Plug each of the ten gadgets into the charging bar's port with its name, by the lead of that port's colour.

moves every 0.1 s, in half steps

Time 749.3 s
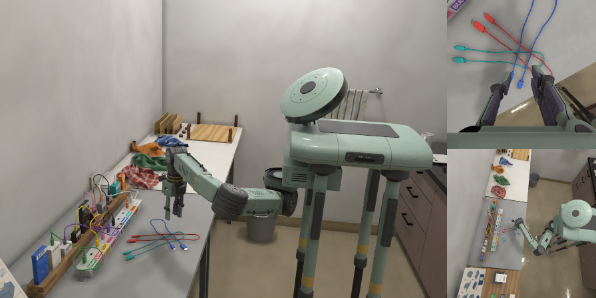C518 R461704640496600503567500574039e513652563

R550520454478516475500e503488503
R544520461481514480500
R533516470485512485500
R519508485492506492500
hold
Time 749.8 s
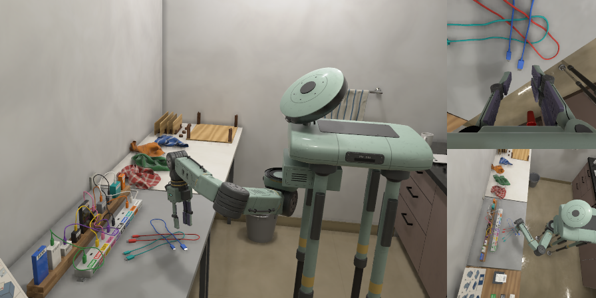C518 R470708633509599490574500567039e514650563

R500500500498500499500
hold
R500506500500502500492
R500530500500510500500e497514497
R499558502500518500500e491526495
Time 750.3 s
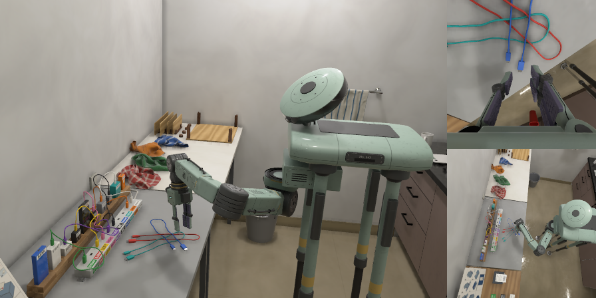C518 R470712633509599489577500563031e513651563

R499576502500522500500e487540494
R502580501500522500500e487546494
R502566499500514500500e491542493
R503546497500506500500
R501524498
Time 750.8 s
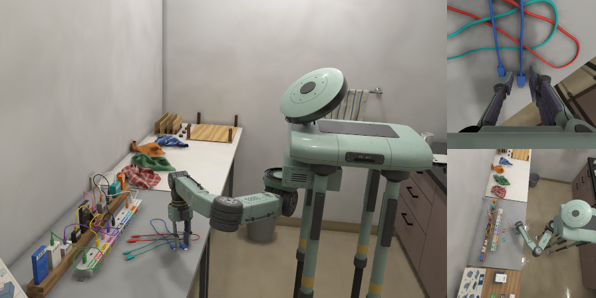C518 R471729632508599488585500553031e510662562

hold
R500500500500500500469
hold
hold
hold
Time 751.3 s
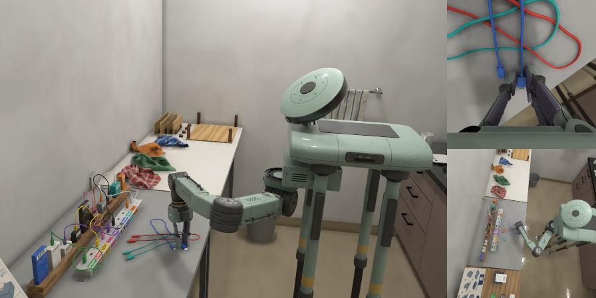C518 R471729632508599488585500552017e510662562

hold
hold
hold
hold
hold
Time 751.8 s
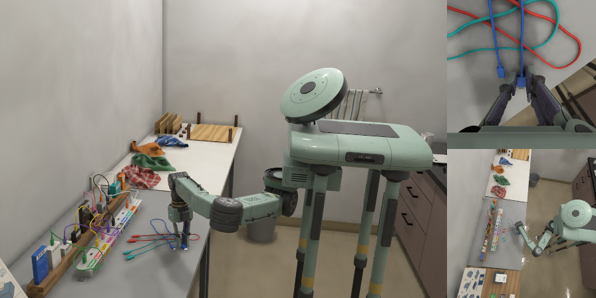C518 R471729632508599488585500553016e510662562

hold
R500468500503498503500
R498432501505494505500
R492410506507490510500e525462493
R486402513512486516500e528456496
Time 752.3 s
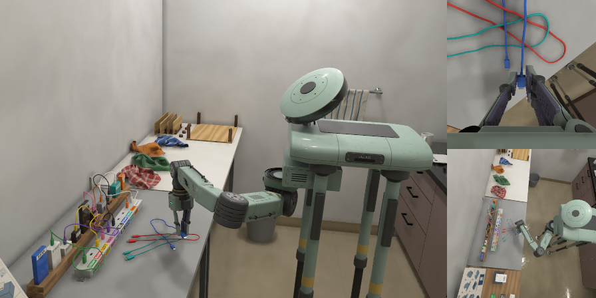C518 R469714633502600493582503557016e514658560

R480398519515482521500e526462497
R476400525514480523500e519468499
R473400528516480525500
R473404528515480527500e499496502
R473404528514480531500
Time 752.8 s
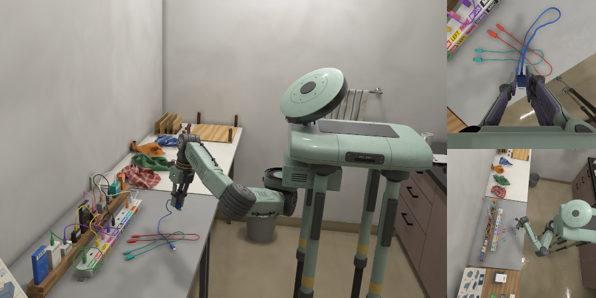C518 R463687640479598505568511572016e518650560

R474404526512482530500
R476398526512484532500e511460512
R478394525512484532500e500472515
R482394520510486532500e487486515
R484396518507488533500e496478513
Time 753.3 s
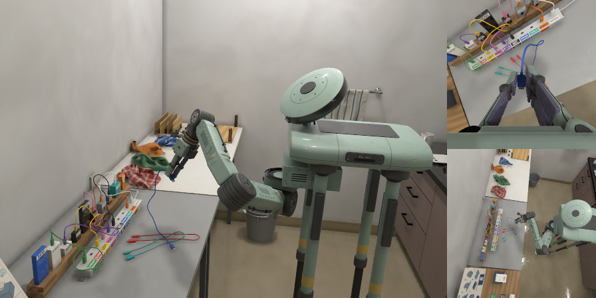C518 R458661646453588509554520582016e518644564

R487394515507490533500e509466513
R492392514507494533500e516464511
R493392510507496533500e518466509
R494392507508496531500e499482512
R497390503508498531500e484496512
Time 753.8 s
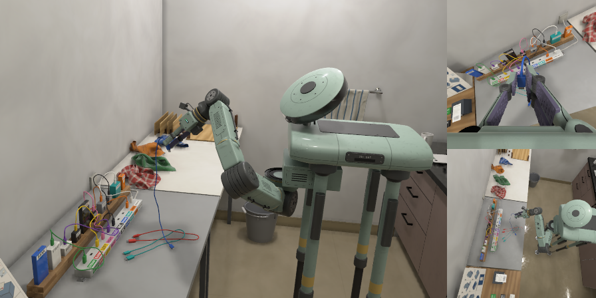C518 R456629649427567511540529587016e520635567

R498392501508502531500e493492510
R500396500506502529500e507486506
R502406499507502527500e511484505
R500442500503502518500
hold
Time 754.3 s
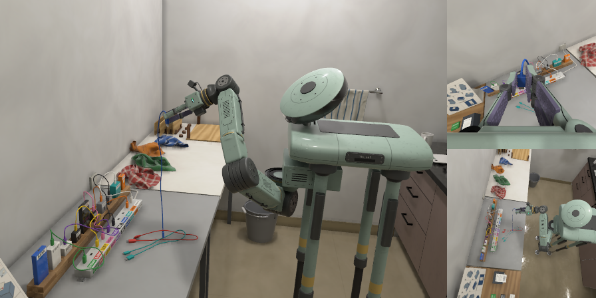C518 R456607649415549516535533588016e520632569

R498500499
hold
hold
hold
R500502500
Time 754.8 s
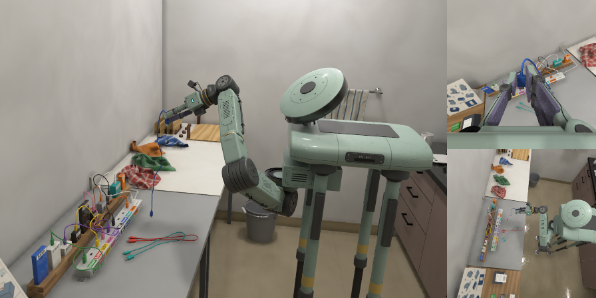C518 R456607649414549516535533588016e520632569

R500502500
R500502500
hold
hold
hold
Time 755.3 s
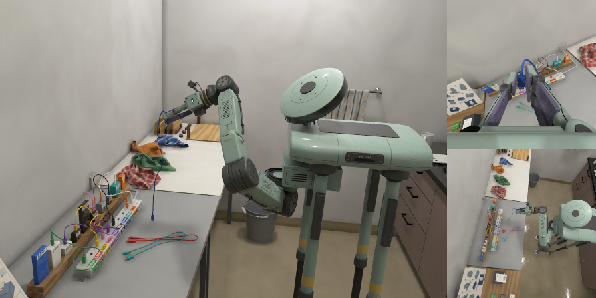C518 R456607649414549516535533588016e520632569

hold
hold
hold
hold
hold
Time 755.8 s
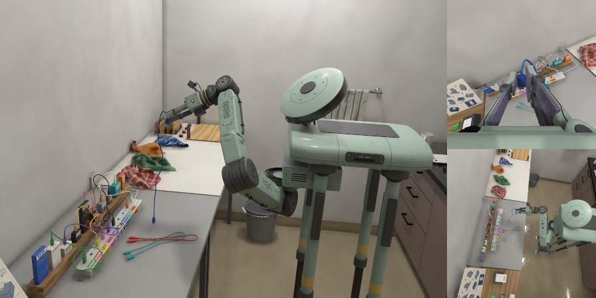C518 R456607649414549516535533588016e520632569

hold
hold
hold
hold
hold
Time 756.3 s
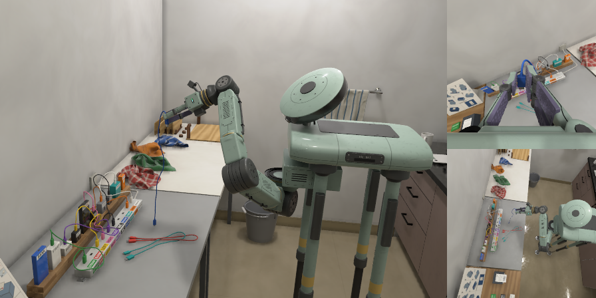C518 R456607649414549516535533588016e520632569

hold
hold
hold
hold
hold
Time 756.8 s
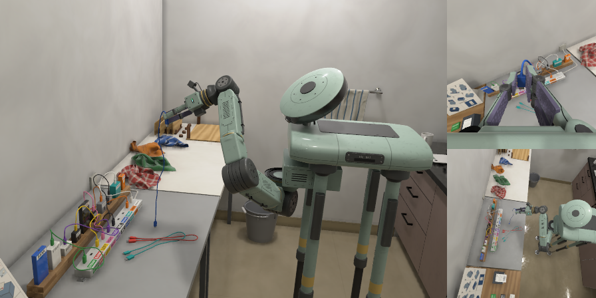C518 R456607649414549516535533588016e520632569

hold
hold
hold
hold
hold
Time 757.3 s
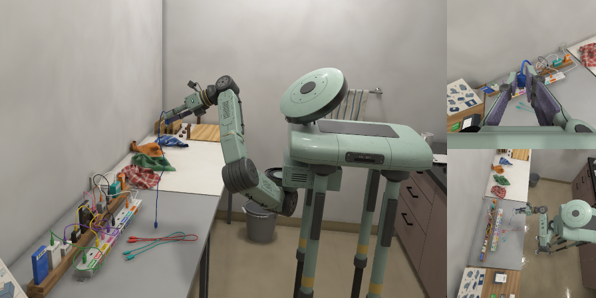C518 R456607649414549516535533588016e520632569

hold
hold
hold
hold
hold
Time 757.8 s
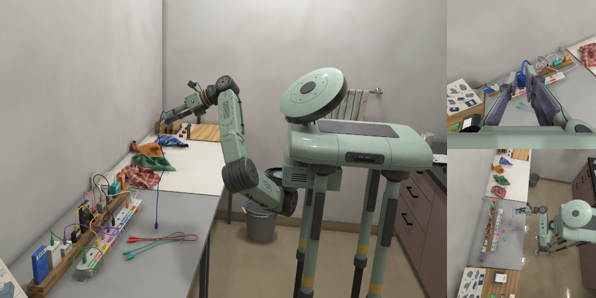C518 R456607649414549516535533588016e520632569

hold
hold
hold
hold
hold
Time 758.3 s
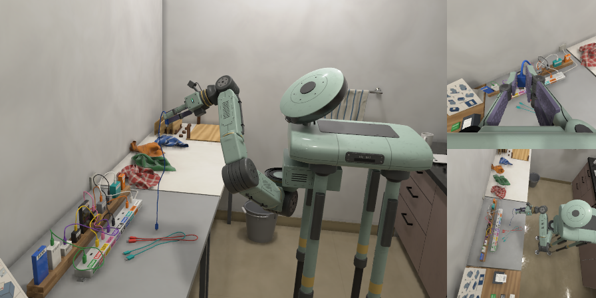C518 R456607649414549516535533588016e520632569

hold
hold
hold
hold
hold
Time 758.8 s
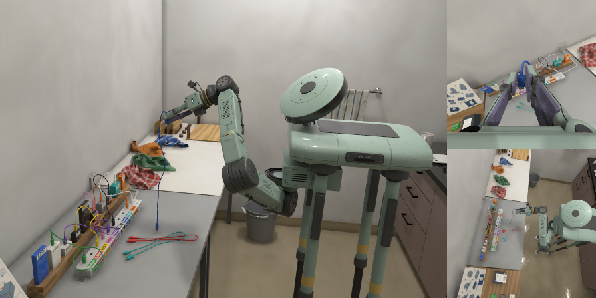C518 R456607649414549516535533588016e520632569

hold
hold
hold
hold
hold
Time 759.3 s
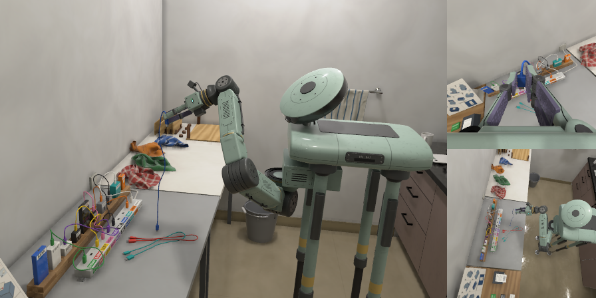C518 R456607649414549516535533588016e520632569

hold
hold
hold
hold
hold
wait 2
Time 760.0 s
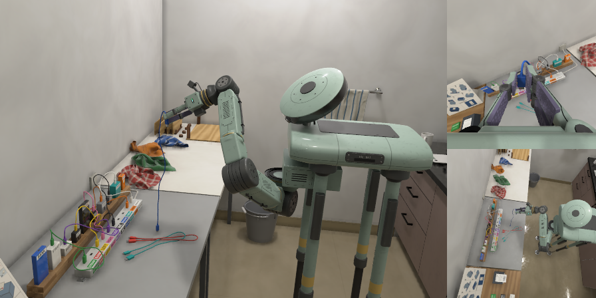C518 R456607649414549516535533588016e520632569

hold
hold
R512472522504504507500
R527446545508510517500
R536442558509512521500e472492525
R536450562508512523500e465498529
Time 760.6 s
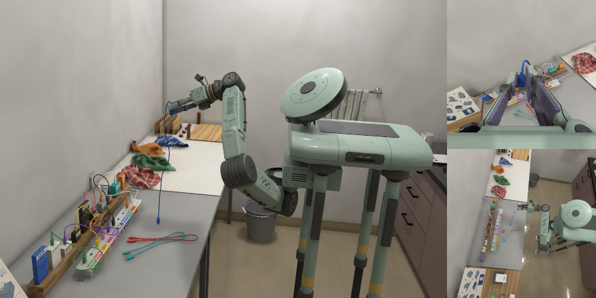C518 R459600655412542521537533587016e518630573

R537460569505514520500
R538468571500514515500
R542482572498516514500e466490538
R543498577498518514500e458500540
R539518574499516512500e465502534
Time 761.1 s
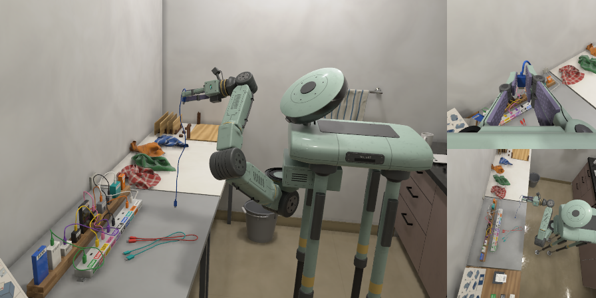C518 R470592675410527534543537582016e509627582

R539530569499514510500e458510540
R539540569498512506500e461504543
R533548566e475492543
R535558562496504499500e468496553
R531568552e470502548
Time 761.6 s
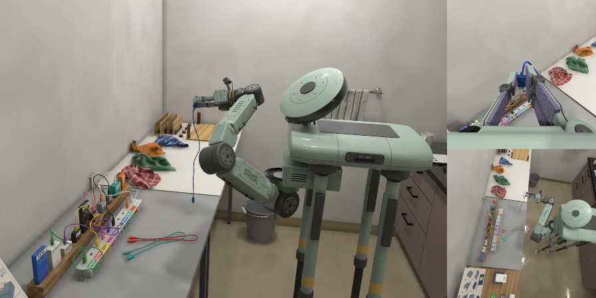C518 R480602693412522542548541578016e500627594

R516584532496498493500e480504526
R506596510495494488500
R498604499494490486500
R490608497494488486500
R476602491495488488500
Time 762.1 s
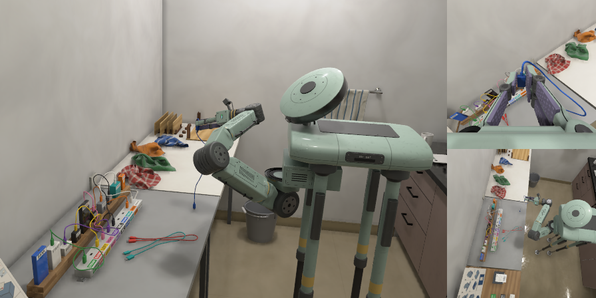C518 R483630699412532536547541578016e496630598

R460596480497486489500
R436578467498486491500
R420558461500484494500
R409542455503486497500
R407532455504486499500
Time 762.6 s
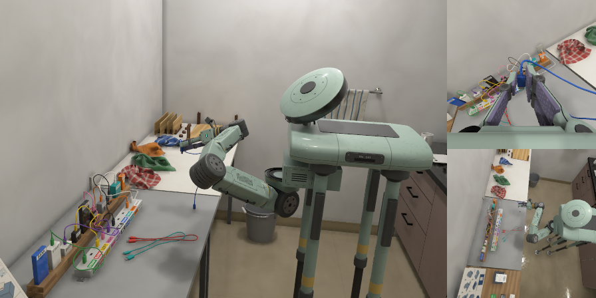C518 R464649690411538523538538584016e494640590

R407528453505488504500e509542453
R403528452505490505500e514542452
R403530452507490506500
R405532452508492508500
R411540454507492510500
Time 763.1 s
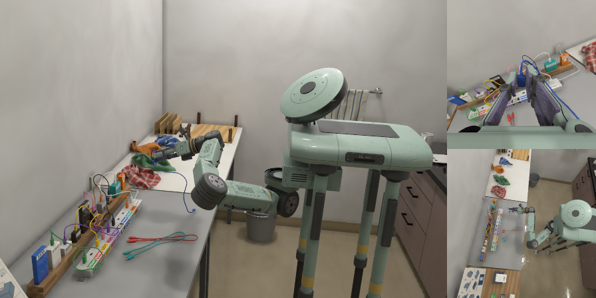C518 R441657679408534517529535589016e497652578

R418552458507492510500
R429572465509492511500
R446586472509494511500
R460598480510494509500
R473604486510494507500
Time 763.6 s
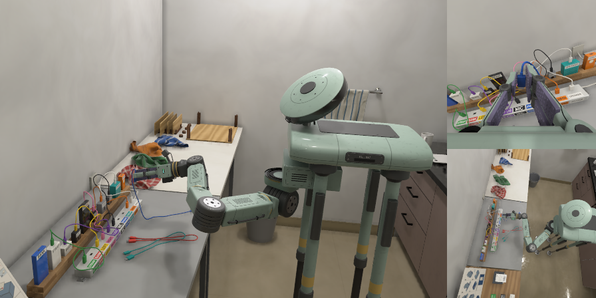C518 R421678669404524512519529594016e496670572

R482606491512494508500
R486608492517492505500
R487602494524494503500
R486596498531496500500
R470576502529498500500
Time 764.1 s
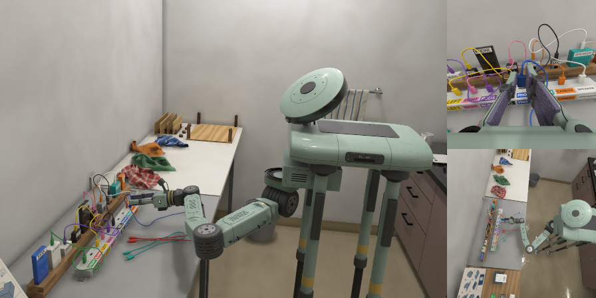C518 R417706667402518511513511599016e498695572

R451556505521498498500
R442530506511500497500
R444512507
R465502505
R487498501500500500500
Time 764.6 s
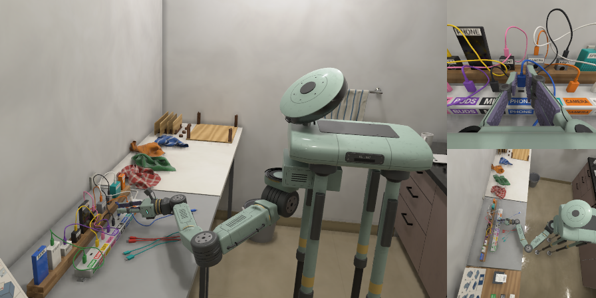C518 R404715668402518512512500599016e496702576

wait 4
R500498500
hold
R500498500
hold
hold
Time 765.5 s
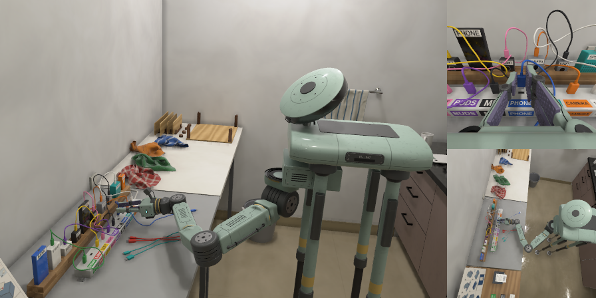C518 R404714668402518512512500599016e496702576

hold
R496502501499500487500
R491504502498500477500
R494506500497500481500
R498508499
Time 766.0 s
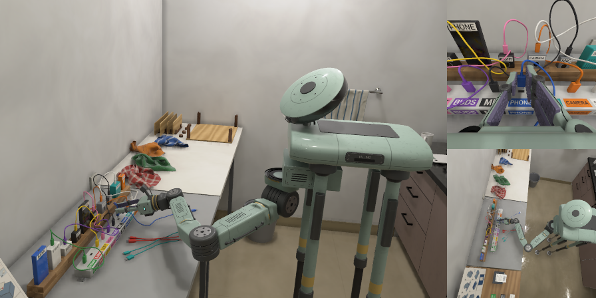C518 R403714668405529512512500599016e494697577

R500510500
R502512501
R502512501
R500512500
R500514500
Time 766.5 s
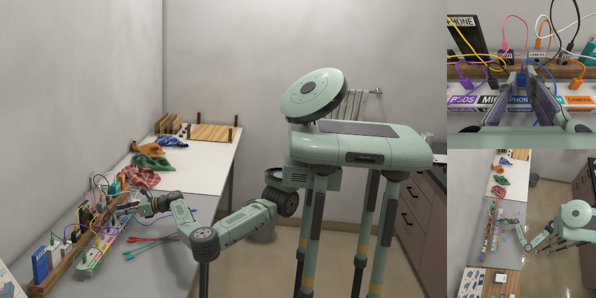C518 R403717669405528512512500599016e494699577

R500516500
R500516500
hold
hold
R498520499
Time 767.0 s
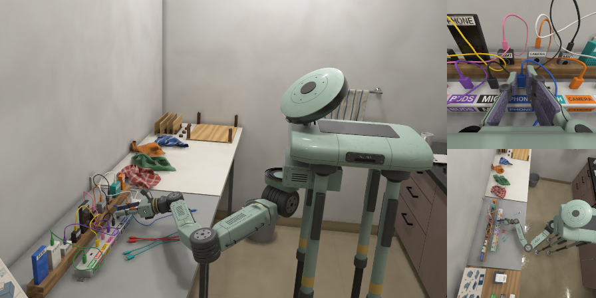C518 R403717668405527512512500599016e494700577

R498526499
R498532499
R498536499
R498536501
hold
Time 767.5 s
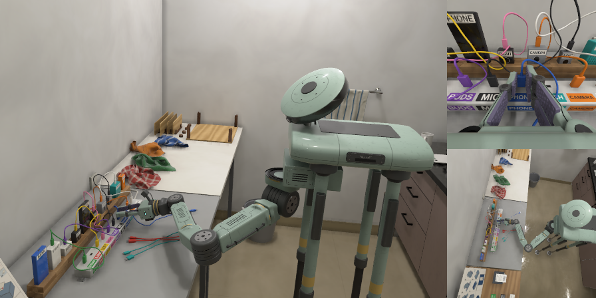C518 R403719668404525512512500599016e495701577

hold
R498512501
R498498501498500491514
R499496502
hold
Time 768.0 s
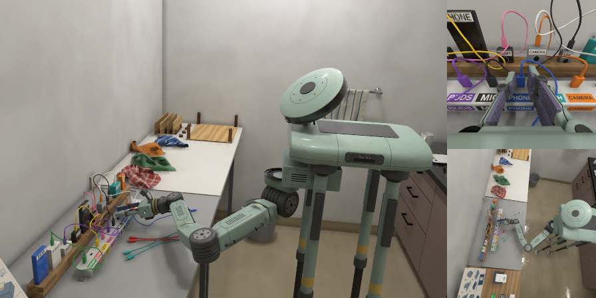C518 R403719669405529512512500599023e494700577

hold
hold
hold
R532490497500500500495
R566478496501498496500
R577458505500494485500
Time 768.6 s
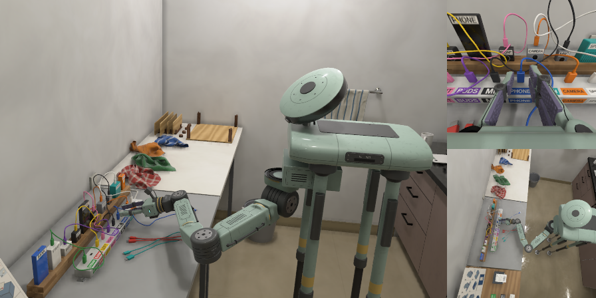C518 R410716668405530511512500599027e496698575

R576442519497490472500
R565436529497488466500
R555438534498486464500
R550450537498484462500
R551462539499484460500e453442572
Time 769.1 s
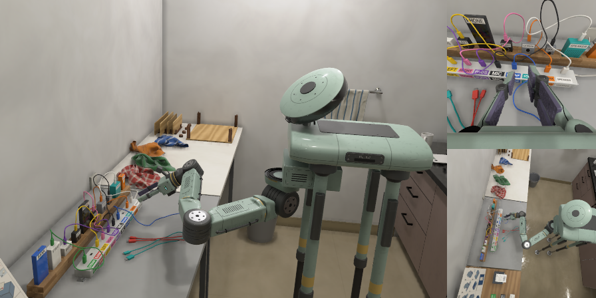C518 R427701675417556501501500600025e485685587

R551474539500486463500e466422563
R553482540500486463500e476414556
R554492538502484463500e485420554
R555498541504484464500e490428549
R555502541506484464500e495434546
